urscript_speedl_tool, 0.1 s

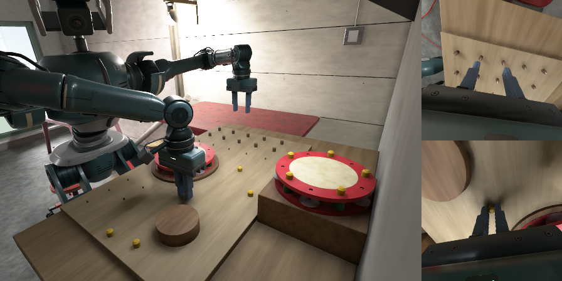R -81 342 475, 0 100 -1, -80 0 60, 13. L 111 255 898, 0 100 0, 80 0 -60, 46. Base. Camera 376, -2 40 92, 100 5 0

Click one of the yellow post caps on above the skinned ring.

speedl(in_tool([-0.014, 0.014, -0.088, 0.00, 0.00, 0.00]), a=5) # right
rq_move(255) # right
speedl(in_tool([0.000, 0.000, 0.000, 0.00, 0.00, 0.00]), a=5) # left
rq_move(149) # left
set_base([0.000, 0.000, 0.00])
